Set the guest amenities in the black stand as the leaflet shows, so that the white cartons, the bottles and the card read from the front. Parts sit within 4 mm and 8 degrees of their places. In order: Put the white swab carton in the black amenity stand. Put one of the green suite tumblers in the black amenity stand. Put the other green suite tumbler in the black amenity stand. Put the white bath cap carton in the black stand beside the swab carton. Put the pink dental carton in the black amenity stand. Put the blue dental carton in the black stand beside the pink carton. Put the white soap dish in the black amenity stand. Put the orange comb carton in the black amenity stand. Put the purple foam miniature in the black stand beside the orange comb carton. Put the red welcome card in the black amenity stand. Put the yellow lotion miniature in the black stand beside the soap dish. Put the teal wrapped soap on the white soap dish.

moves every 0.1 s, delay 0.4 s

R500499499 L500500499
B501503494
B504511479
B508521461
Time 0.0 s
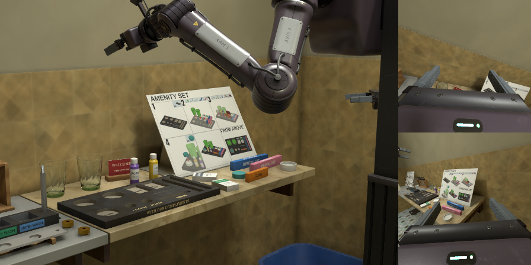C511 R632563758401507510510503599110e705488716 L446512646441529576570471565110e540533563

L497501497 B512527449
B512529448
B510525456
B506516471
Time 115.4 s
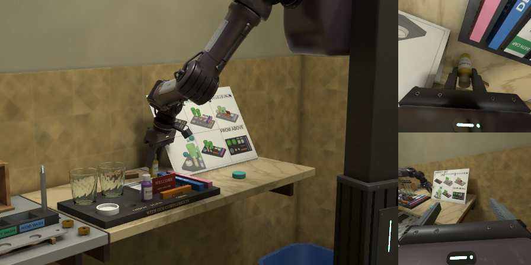C511 R642563748405507529529503596110e705488693 L459611696472595516451500413029e497535607

L497474471501504500497e499496476
L496474461501505500497e500494468
L495476454500507499497
L495479451499507500497
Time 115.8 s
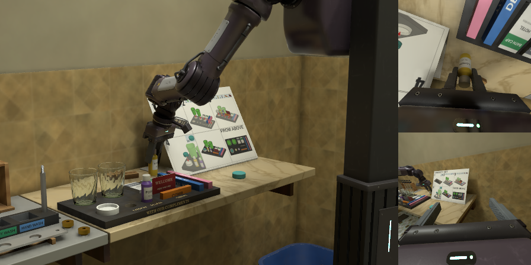C511 R642563749404507529529503596110e705488693 L459603691472595517448500415029e497534603

L495482450500507500497
L495483450500507500497
L494484449500507500497
L495486448500507499497
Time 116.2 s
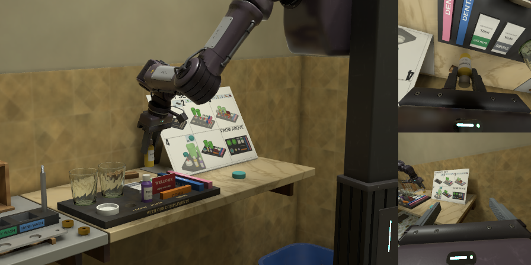C511 R642563748404507529529503596110e705488693 L457593672474594519440500420029e498530587

L495487448500508499497
L495489449500508500497
L495493448499507501497
L495498448499507500497
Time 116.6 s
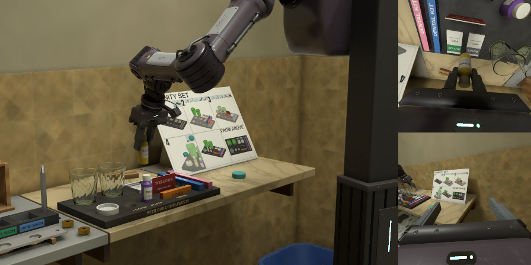C511 R642563748404507529529503596110e705488693 L455586649477595523431501427029e500520567

L495508450500507500497
L495519453500506500497e531502489
L496529463500505500497e526512499
L498536478500503500500
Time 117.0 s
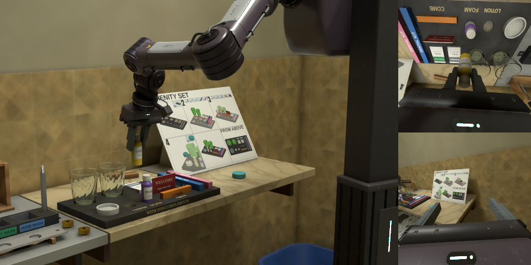C511 R642563748404507529529503596110e705488693 L453583630479595524424500435029e512513553

L499535490500501501497
L500527497500500501497
L501517499499500500497
L500507499499500500497
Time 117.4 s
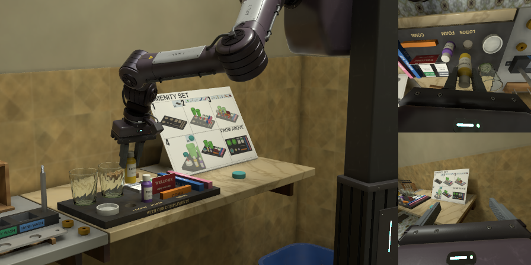C511 R642563748405507529529503596110e705488693 L451595614481595526420501441029e522515551

L500500500500500500497
L500499499500500500497
L500499499500500500497
L500501499500500500497
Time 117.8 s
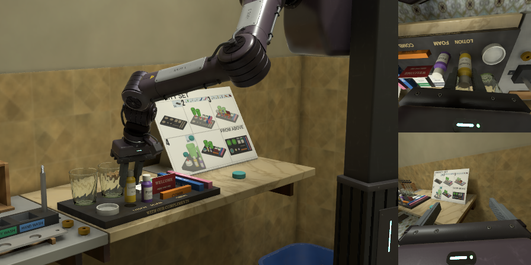C511 R642563748405507529529503596110e705488693 L451604613481595526419500441029e522517552

L500504500500500500497
L500507500500500500497
L500508500500500500497
L501507499500500500497
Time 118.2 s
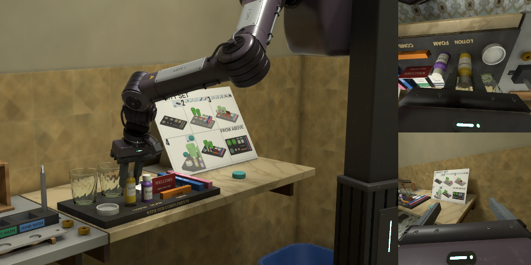C511 R642563748405507529529503596110e705488693 L451604613481595526419500441029e522517552

L501507499500500500497
L500506499500500500497
L500504499500500500497
L500502499500500500497
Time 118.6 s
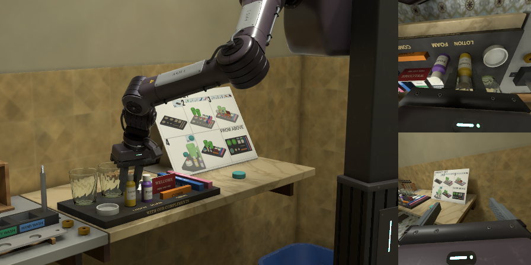C511 R642563748405507529529503596110e705488693 L451607614481595525419500441029e522518553

L500501499501500500497
L500500499501500500497
hold
hold
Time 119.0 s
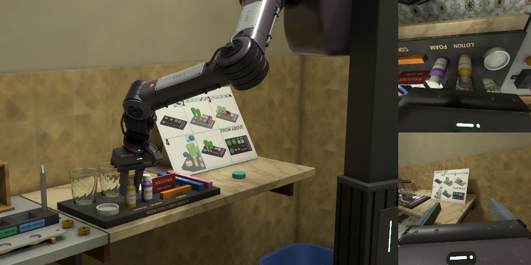C511 R642563748405507529529503596110e705488693 L451609614481595525419500441029e522519554

L501500500500500500515
hold
hold
L500500499
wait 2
